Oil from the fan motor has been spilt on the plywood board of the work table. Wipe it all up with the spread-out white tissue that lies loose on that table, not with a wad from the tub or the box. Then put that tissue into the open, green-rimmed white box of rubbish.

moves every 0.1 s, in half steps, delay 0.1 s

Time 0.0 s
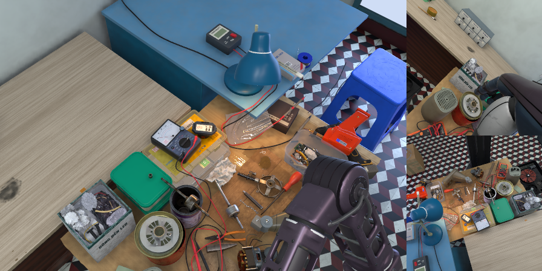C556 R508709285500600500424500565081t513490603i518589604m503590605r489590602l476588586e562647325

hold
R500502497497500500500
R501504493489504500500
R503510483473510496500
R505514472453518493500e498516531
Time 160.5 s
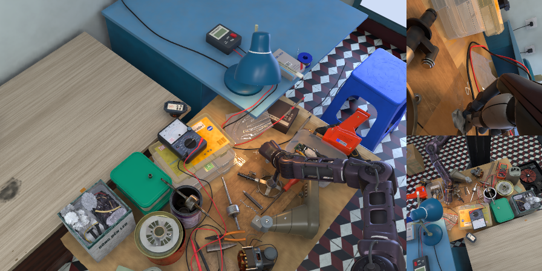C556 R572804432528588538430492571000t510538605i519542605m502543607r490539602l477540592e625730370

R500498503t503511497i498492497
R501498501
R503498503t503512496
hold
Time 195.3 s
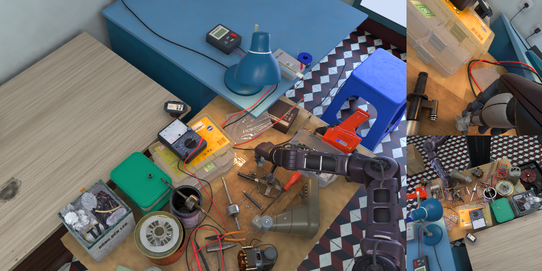C556 R563800424502600509441494581000t512539605i519543606m503542607r490539602l477540592e627725371

R526498508496516493500
R526498508496516493500
R527498510497516494500
R527502510496518496500
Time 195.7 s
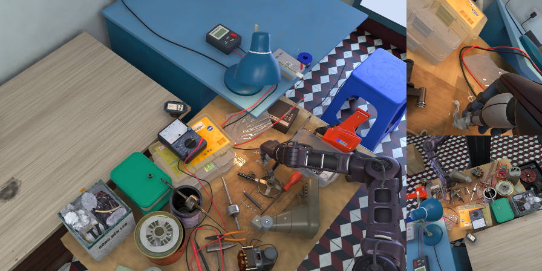C556 R569800426507600505451499587000t512539605i519543606m503542607r490539602l477540592e627725371

R523504508496516496500
R516508507
R509512506
R504510501501500499500
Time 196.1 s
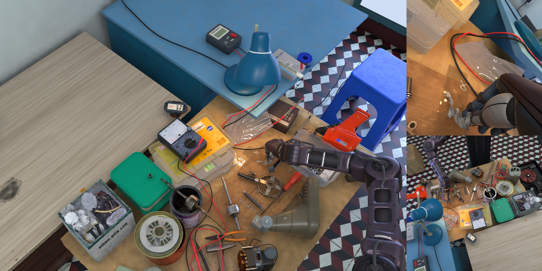C556 R573801428510599502458502591000t512539605i519543606m503542607r490539602l477540592e627725371

R500504500
hold
R499500499
R499500499
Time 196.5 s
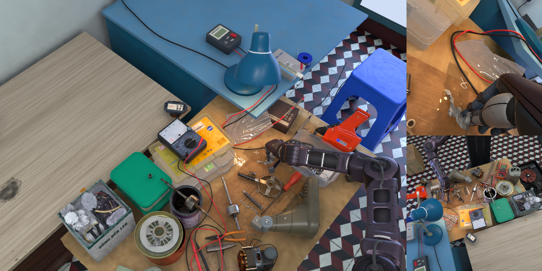C556 R573802428510599503458502591000t512539605i519543606m503542607r490539602l477540592e627725371

R499500499
hold
R499498499
hold
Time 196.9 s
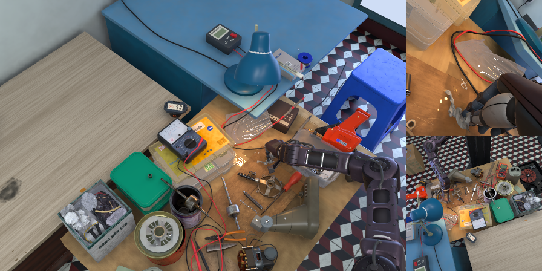C556 R573803428510599503458502591000t512539605i519543606m503542607r490539602l477540592e626726371

R496498499
hold
R496498499
R496498499
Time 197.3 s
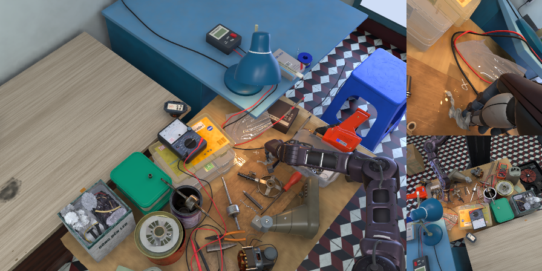C556 R573803428510599503458502591000t512539605i519543606m503542607r490539602l477540592e626726371

R496500499
R494500497
R493498499
R493498499
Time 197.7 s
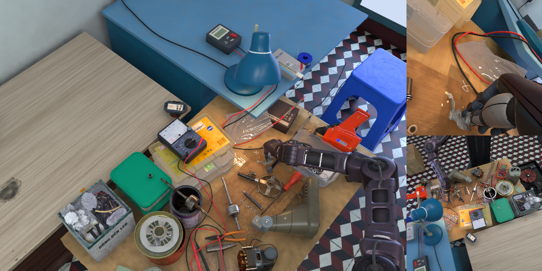C556 R572803428510599503458502591000t512539605i519543606m503542607r490539602l477540592e625726371

R493498499
hold
R496498499
R496498499
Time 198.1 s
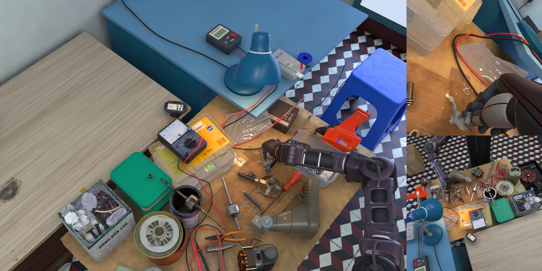C556 R571803428510599503458502591000t512539605i519543606m503542607r490539602l477540592e625726371

hold
hold
R499500499
hold
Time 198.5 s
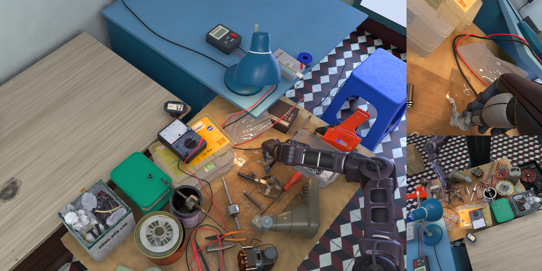C556 R570803429510599503458502591000t512539605i519543606m503542607r490539602l477540592e624726371

hold
R499498499
hold
hold
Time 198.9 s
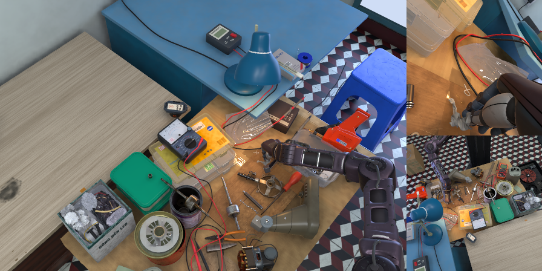C556 R570803429510599503458502591000t512539605i519543606m503542607r490539602l477540592e624727371

hold
hold
R499498499
hold
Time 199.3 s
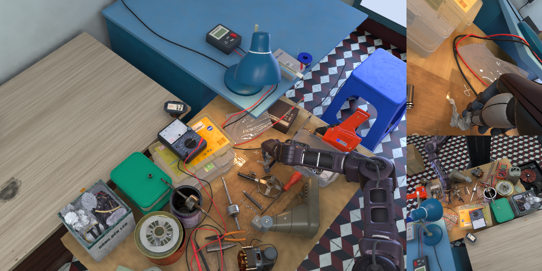C556 R570803429510599503458502591000t512539605i519543606m503542607r490539602l477540592e624727371

R497500500
hold
R500498500
hold
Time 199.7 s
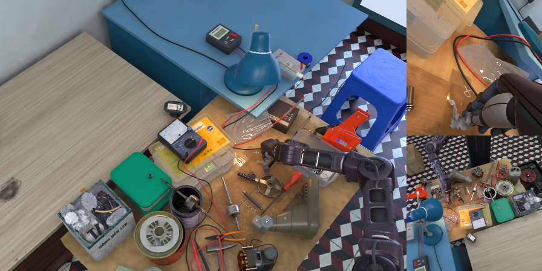C556 R569803429510599503458502591000t512539605i519543606m503542607r490539602l477540592e624727371

R500498500
hold
hold
hold
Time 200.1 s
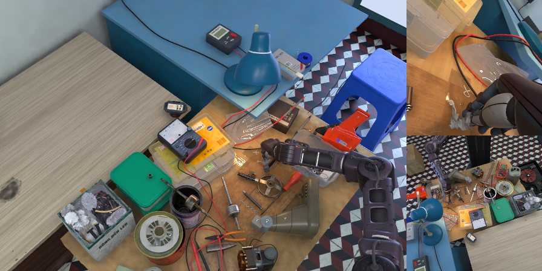C556 R570803429510599503458502591000t512539605i519543606m503542607r490539602l477540592e623727371

hold
hold
R500498500500502500500
R500498500500506500500
